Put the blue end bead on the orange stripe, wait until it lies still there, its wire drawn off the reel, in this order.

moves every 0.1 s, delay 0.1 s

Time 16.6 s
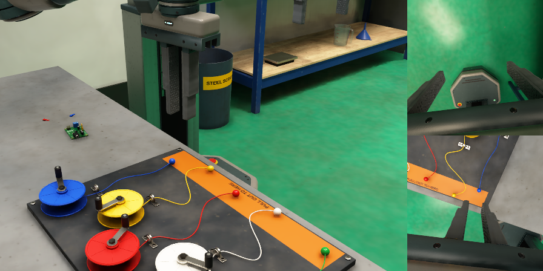C526 R490577431500600500423500564026e415529466 L560548488500600500422500438128e603515552

hold
hold
hold
hold
hold
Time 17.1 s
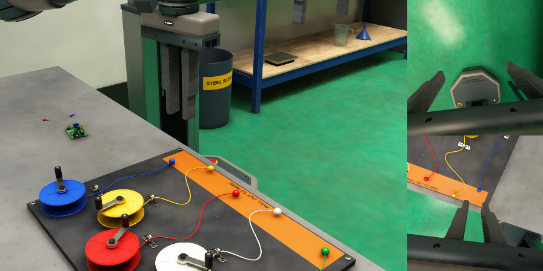C526 R490577431500600500423500564026e415529466 L560548488500600500422500438128e603515552

hold
hold
hold
hold
hold
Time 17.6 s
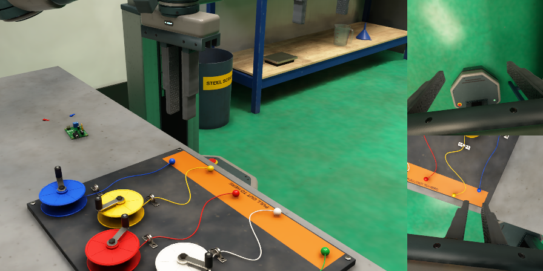C526 R490577431500600500423500564026e415529466 L560548488500600500422500438128e603515552

hold
hold
hold
hold
hold
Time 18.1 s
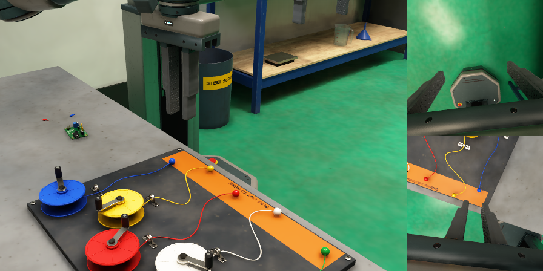C526 R490577431500600500423500564026e415529466 L560548488500600500422500438128e603515552

hold
hold
hold
hold
hold
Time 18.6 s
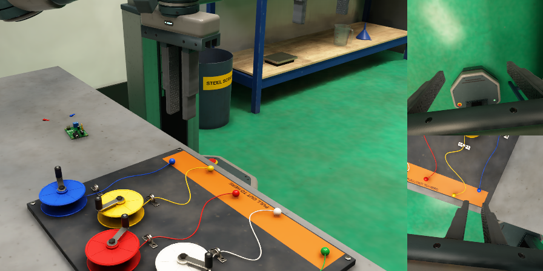C526 R490577431500600500423500564026e415529466 L560548488500600500422500438128e603515552

done
